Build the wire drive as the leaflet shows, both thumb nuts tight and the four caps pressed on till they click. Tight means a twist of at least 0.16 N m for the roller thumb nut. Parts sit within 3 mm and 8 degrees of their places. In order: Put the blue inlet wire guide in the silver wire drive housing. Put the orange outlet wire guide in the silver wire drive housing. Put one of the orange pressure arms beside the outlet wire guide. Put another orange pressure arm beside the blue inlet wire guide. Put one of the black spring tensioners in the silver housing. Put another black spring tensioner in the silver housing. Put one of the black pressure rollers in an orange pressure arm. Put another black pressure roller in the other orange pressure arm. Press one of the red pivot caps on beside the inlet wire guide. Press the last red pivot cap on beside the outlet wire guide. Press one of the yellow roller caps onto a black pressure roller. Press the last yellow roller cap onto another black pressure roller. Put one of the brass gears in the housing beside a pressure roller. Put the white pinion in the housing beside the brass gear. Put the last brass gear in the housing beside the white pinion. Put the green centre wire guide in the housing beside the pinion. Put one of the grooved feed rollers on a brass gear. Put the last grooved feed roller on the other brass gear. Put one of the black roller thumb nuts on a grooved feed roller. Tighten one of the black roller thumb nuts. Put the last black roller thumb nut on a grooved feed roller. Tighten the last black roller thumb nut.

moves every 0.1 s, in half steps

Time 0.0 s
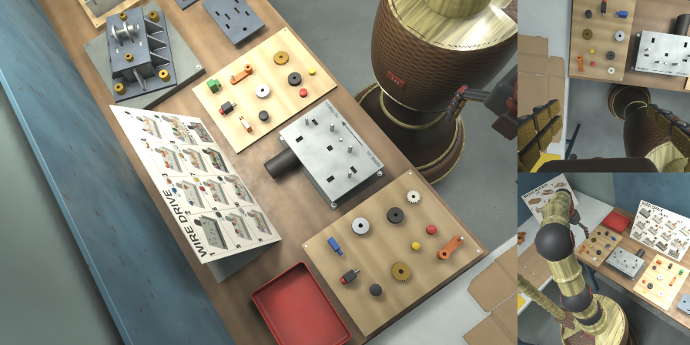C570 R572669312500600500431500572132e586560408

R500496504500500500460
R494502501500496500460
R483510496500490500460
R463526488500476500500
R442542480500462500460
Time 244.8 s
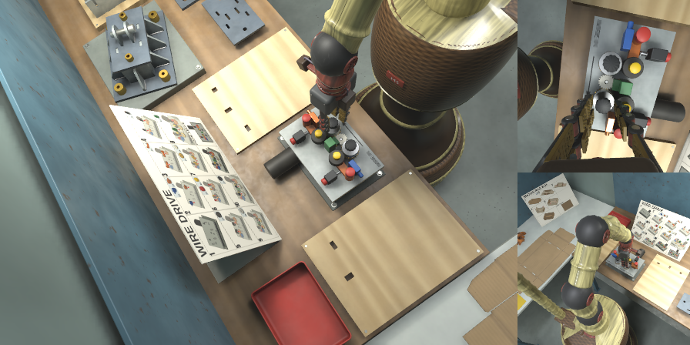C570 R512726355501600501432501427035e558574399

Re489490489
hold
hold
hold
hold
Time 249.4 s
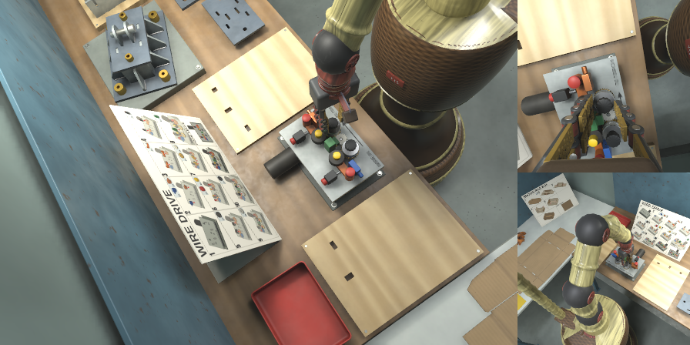C570 R512726355500600500588500547036e557572399

R500496504500386500500
R500496504500386500500
R500496502500384500500
R498496502500384500500
R498498502500386500500
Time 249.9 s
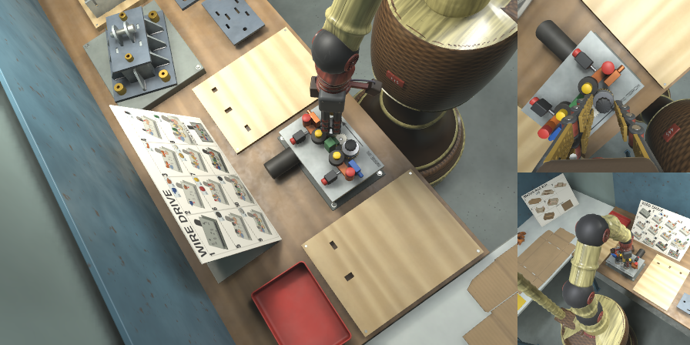C570 R512725355500600500506500600036e557572399

R500498502500386500500
R500498502500386500500
R500496502500386500500
R500496502500386500500
R500496502500384500500
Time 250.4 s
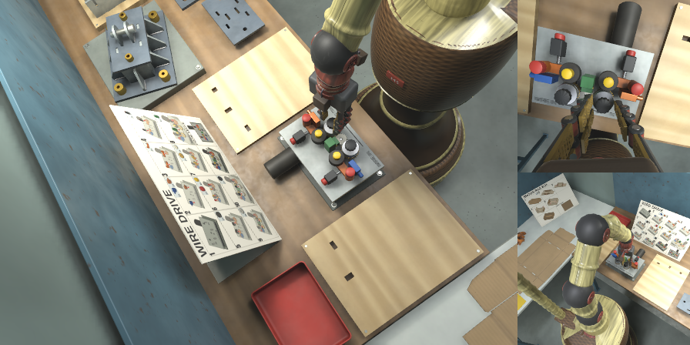C570 R512725355501600500418500558036e557573399

R500498502500384500500
R500498502500386500500
R500498504500386500500
R500500504500386500500
R502500504500386500500
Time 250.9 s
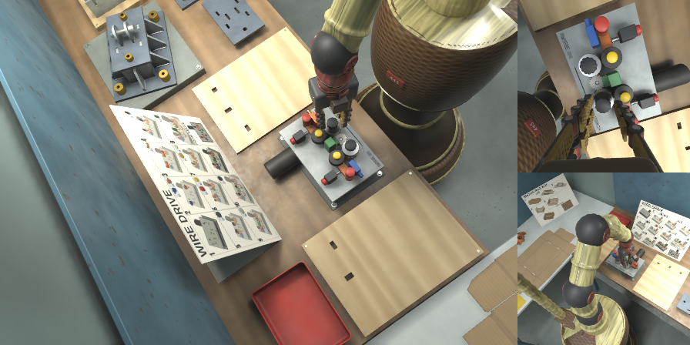C570 R512726355501600501408501461036e557573399

R500500502498410500482
R500498502498452500500
hold
hold
hold
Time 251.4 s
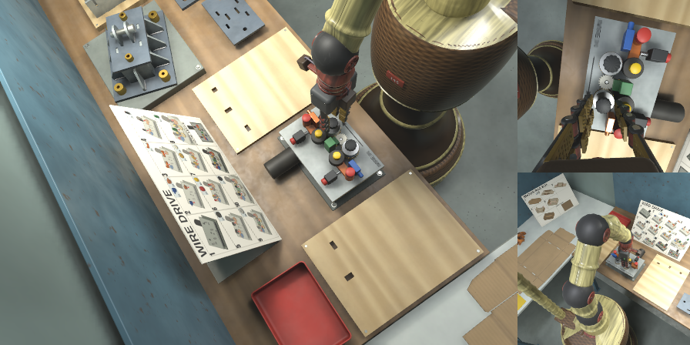C570 R512726355500600500432500427036e557573399

hold
hold
hold
hold
hold
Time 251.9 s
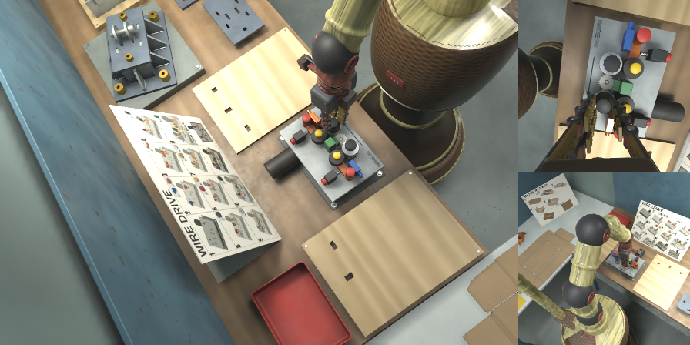C570 R512726355500600500432500427025e557573399

hold
R500496502500500500490
R500498502500526500500
R500498502500572500500
R500498502500606500500
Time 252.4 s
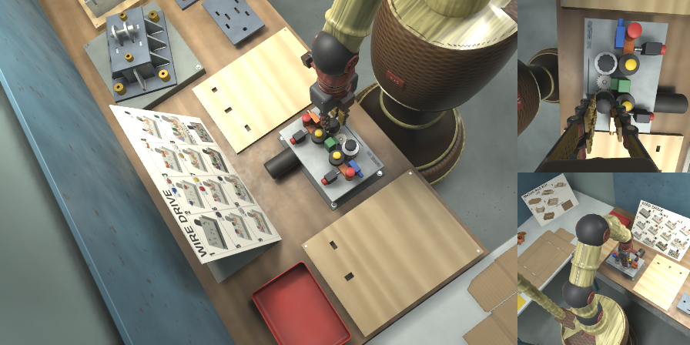C570 R512726355500600500417500444025e557573399

R498498502500618500500
R498498502500620500500
R498498502500620500500
R498498502500620500500
R498498502500620500500
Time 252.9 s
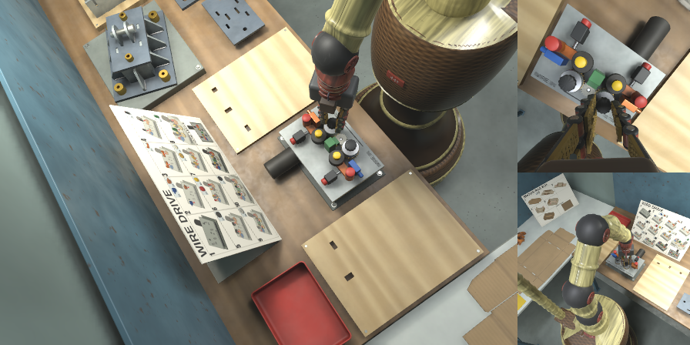C570 R512726355501600500410500544025e557573399

R498498502500620500500
R498498502500620500500
R498498502500620500500
R498498502500620502500
R498498502500620502500
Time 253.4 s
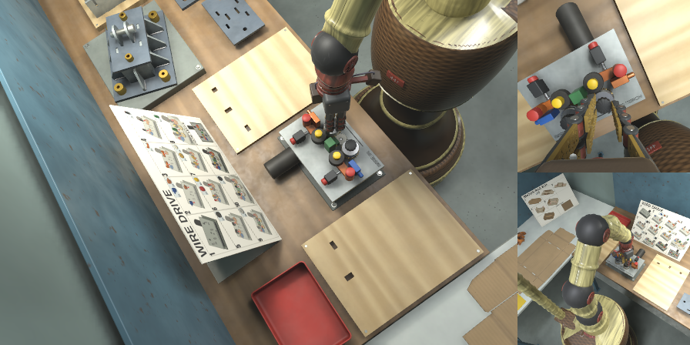C570 R512726355501600500495500600025e557573399

R498498504500620502500
R498498504500622500500
R498498504500622500500
R498498504500620502500
R498498504500620502500
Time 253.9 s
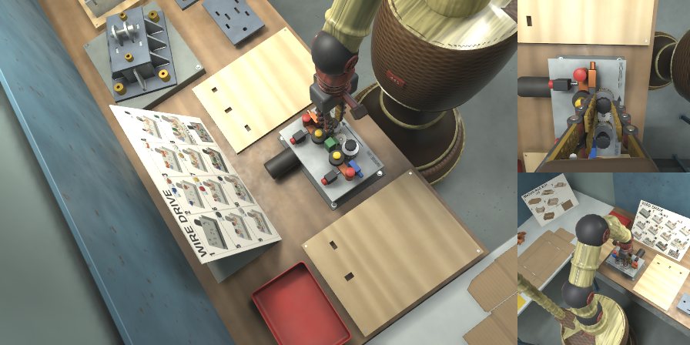C570 R512726355501600500585500552025e557573399

R498498504500608502500
R498498504500584500500
R498498504500566500500
R498498504500562502500
R498498504500562500500
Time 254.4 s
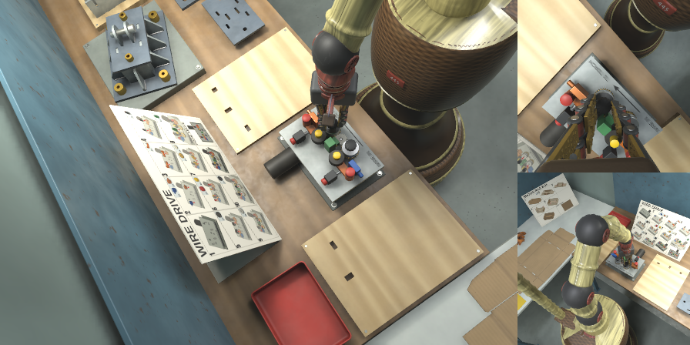C570 R512726355500600500598500481025e557573399

R498498504500562500500
R498498502500550500500
R498498504500528502500
hold
hold
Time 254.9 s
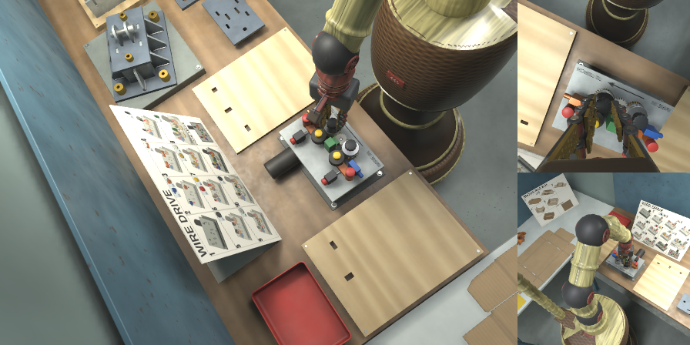C570 R512726355500600500587500451025e557573399

R500496504500502500510
hold
hold
hold
hold
R500498504
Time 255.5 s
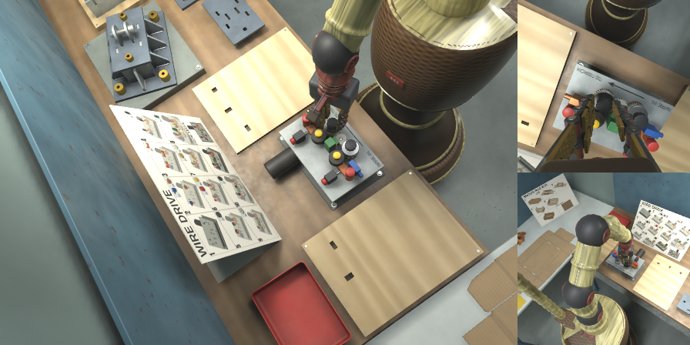C570 R512726355500600500587500451034e557573399

hold
hold
hold
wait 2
R500486504
R500472504
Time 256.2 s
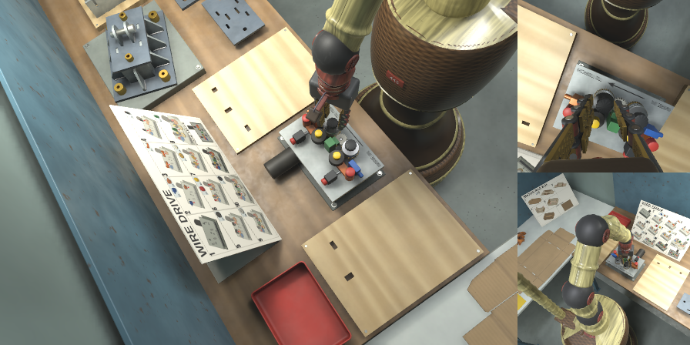C570 R512726355500600500587500450035e558573399

R500450504
R502432504500500500540
R507412505500500500540
R511408509500500500540
R509426509500500500540
